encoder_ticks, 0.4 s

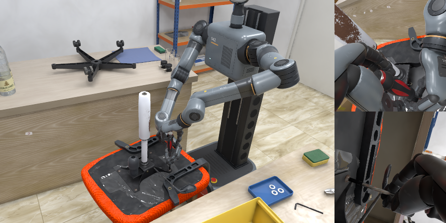R joints 38 -1 -50 40 -68 33 13, 568 222 693, 68 52 -51, -61 79 0, 0, tips 16 43 123, 24 52 125, 6 51 125, -13 47 121. L joints 75 81 -93 110 99 -28 -8, 567 226 824, -6 -3 -100, -68 73 2, 44, tips 17 -16 123, 26 -77 125, 6 -77 125, -13 -41 67. Torso joints 586. Camera 1092 1025 1584, -45 -71 -54, -86 51 3
2476,2035,1482,2507,1279,2425,2199,0,16,43,123,24,52,125,6,51,125,-13,47,121,2901,2967,984,3305,3180,1724,1955,44,17,-16,123,26,-77,125,6,-77,125,-13,-41,67,586

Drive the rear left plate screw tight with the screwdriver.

2476,2035,1482,2508,1278,2425,2201,0,18,50,121,23,44,123,6,48,124,-13,47,121,2748,2981,1088,3399,2645,1635,2645,44,17,-16,123,26,-77,125,6,-78,125,-13,-41,67,586
